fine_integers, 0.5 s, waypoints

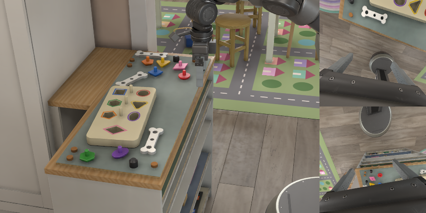R 364 -131 347, 0 0 -100, 0 100 0, 110. L 540 329 259, 0 0 -100, 0 -100 0, 110. Base. Camera 424 1823 1024, 14 -85 -51, -99 -15 -4
36426,-13081,34739,13,-31406,-30,11000,54029,32910,25909,-31406,1,4,11000,0,0,0

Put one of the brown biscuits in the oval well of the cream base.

36475,-12852,34717,10,-31409,-8,11000,53876,33220,25898,-31420,-3,1,11000,4,0,2161
